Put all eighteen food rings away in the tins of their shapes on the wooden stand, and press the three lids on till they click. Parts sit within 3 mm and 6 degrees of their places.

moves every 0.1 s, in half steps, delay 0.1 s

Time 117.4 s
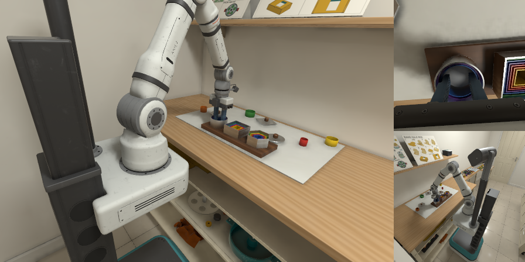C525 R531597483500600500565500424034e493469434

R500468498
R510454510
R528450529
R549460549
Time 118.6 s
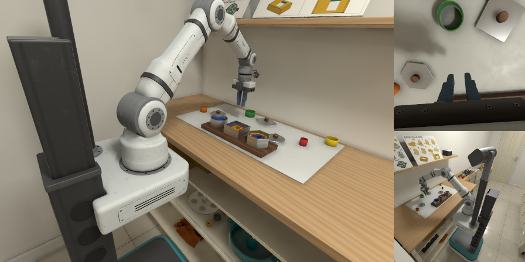C525 R564584515499600499565500424019e509486449

R577518576
R567528568
R554538554
R535538534
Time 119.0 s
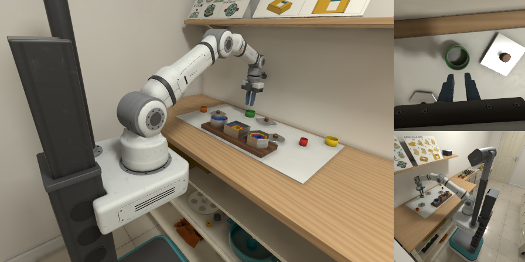C525 R578588529499600499565500424019e520508461

R515532515
R503520504
hold
R500502500
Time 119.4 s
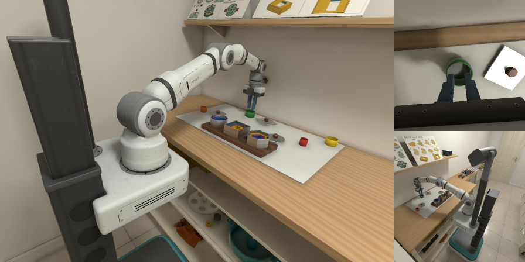C525 R583595534500600500565500424019e523520464

hold
hold
R500506500
R500514500
R500522498
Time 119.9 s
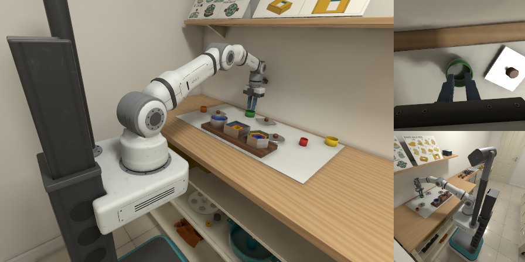C525 R583596534500600500565500424019e523520464

R500524498
R500520500
R498514500500502500513
R498508500
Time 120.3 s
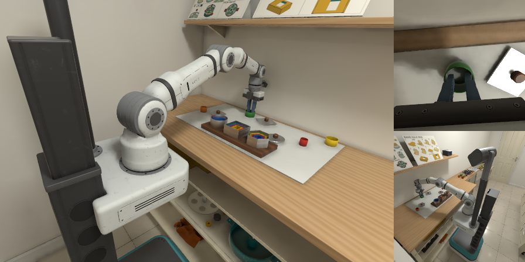C525 R583601534500600500565500424019e524522465

hold
hold
hold
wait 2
R500478500
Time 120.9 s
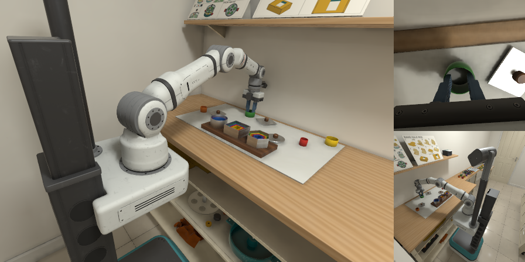C525 R582601534500600500564500424029e524522465

R497456496
R482434481
R464426463
R444436446
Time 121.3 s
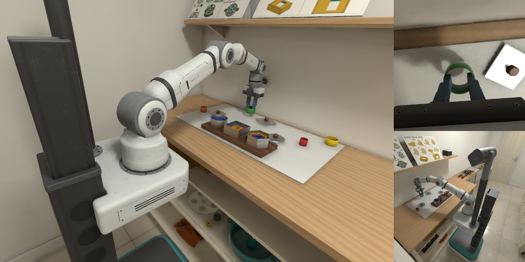C525 R581594532500600500564500424029e522515463

R431456434
R426474427
R426484425
R423492424
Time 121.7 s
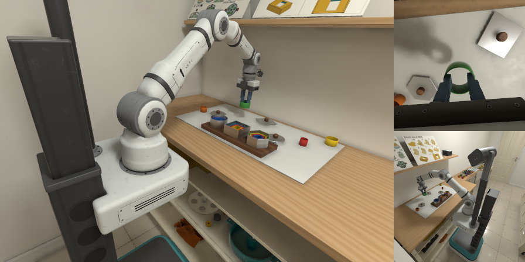C525 R567583519500600500564500424029e512491452

R423496424
R423498424
R424498426
R426500425
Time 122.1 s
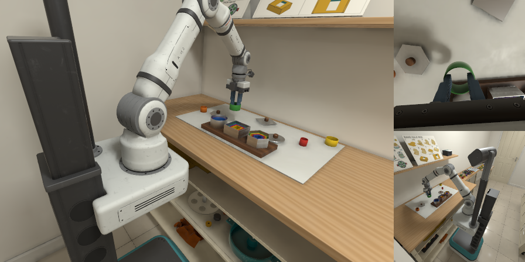C525 R551582502500600500564500423029e501476441

R428502427
R436504438
R449506451
R469512470
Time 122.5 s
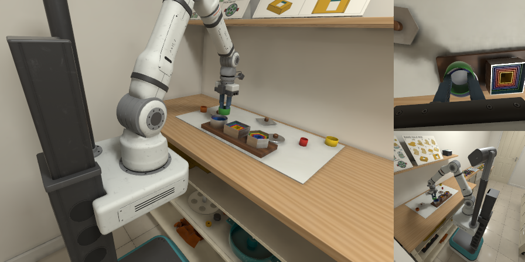C525 R535583487500600500564500423029e491466430

R487514486
R497510496
hold
R500500500500498500500
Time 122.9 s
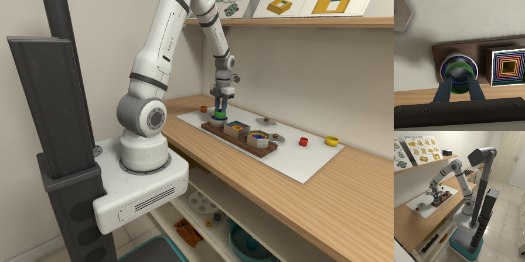C525 R531585483500600500564500423029e489465428

hold
R500500500500500500500
R500502500
R498510500
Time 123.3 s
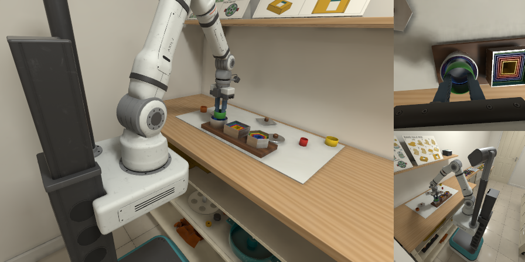C525 R531585483500600500565500424029e489465428

R498518500
R500526500
R500530500
R500532500
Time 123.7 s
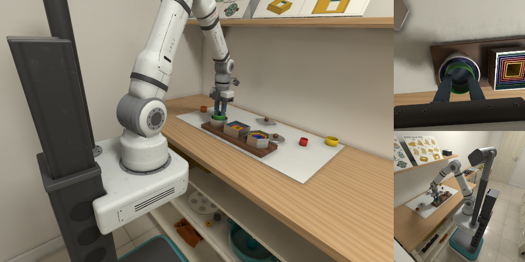C525 R531590483500600500565500424029e490466430

R500532498
R500526500
R498516500
R498506500
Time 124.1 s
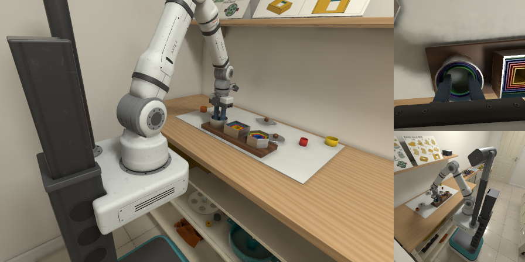C525 R531596483500600500565500424029e493469433

R500502498
hold
hold
R500502500500500500497
hold
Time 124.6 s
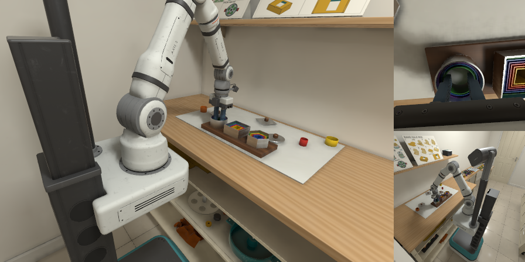C525 R531596483500600500565500424029e493469434

R500502500500500500497
hold
R500488498500500500476
R500468500
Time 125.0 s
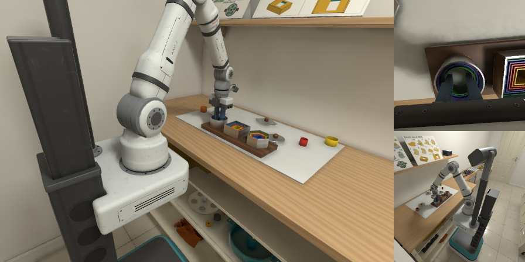C525 R531597483500600500565500424019e493469434

R514448497
R535440491502502498500
R562446485504502497500
R586462480503502495500
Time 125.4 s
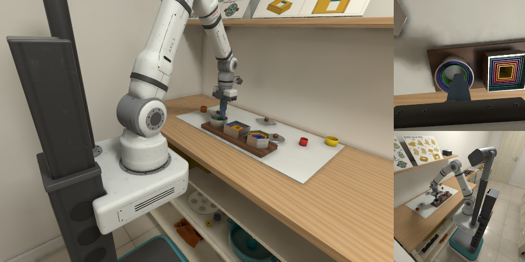C525 R536586481501600501564500423000e491466429

R600476478503504495500
R603486477503504495500
R605492476505504493500
R605498474505504493500
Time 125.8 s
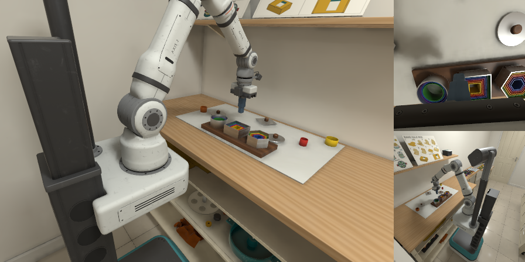C525 R558581477504600504562500422000e498467425

R603500475505504493500
R603500475505504493500
R605500474505504493500
R605500474505504493500
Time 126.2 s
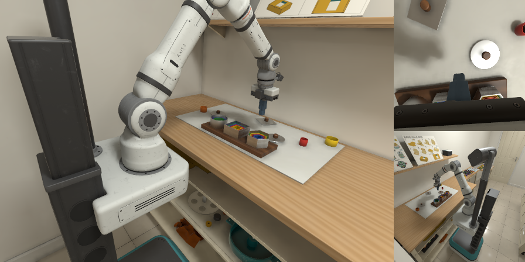C525 R580580471509599507560501420000e508472424

R605502476505506493500
R605500476505506493500
R605500476503504493500
R603500475502504491500
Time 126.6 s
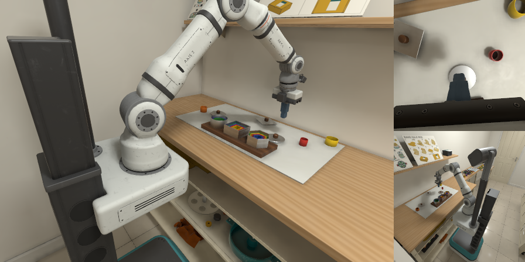C525 R604580466513599510557501418000e520479423

R603502475504504491500
R603502475505504493500
R605504474503504493500
R605508476503504495500
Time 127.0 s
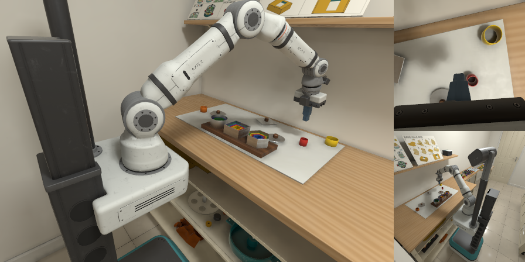C525 R626581460518598512554500416000e533490422

R601516477502504498500
R600524478500504498500
R586534480500504498500
R562544485502504498500
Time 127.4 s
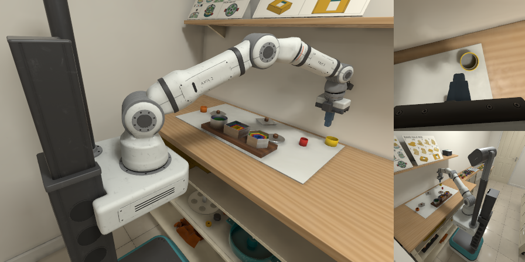C525 R646584456520597512552500415000e547511421

R537544492
R516534497
R504520499
hold
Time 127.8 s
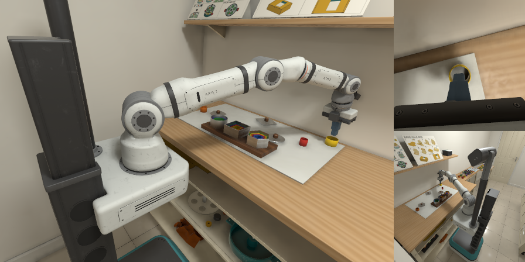C525 R655594454521597512551500414000e554527420

R500500500
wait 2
R500506500
R500512500
R498520500
